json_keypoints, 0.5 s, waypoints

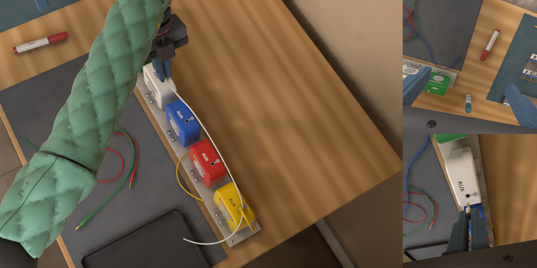R 1006 -196 149, -3 -25 -97, 100 -8 -1, 6. L 853 30 300, 0 0 -100, 0 100 0, 110. Camera 764 -611 1004, 25 28 -93, 83 -56 6
{"right": {"points": [1009.1, -166.0, 264.5, 992.8, -195.4, 148.7, 1018.3, -197.4, 148.4]}, "left": {"points": [852.8, 30.1, 419.8, 852.7, 95.4, 300.0, 852.7, -34.6, 299.7]}}

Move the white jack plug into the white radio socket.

{"right": {"points": [1009.5, -164.6, 254.7, 995.9, -194.3, 138.8, 1015.9, -195.8, 138.6]}, "left": {"points": [852.9, 30.3, 419.6, 852.8, 95.5, 299.7, 852.9, -34.5, 299.5]}}
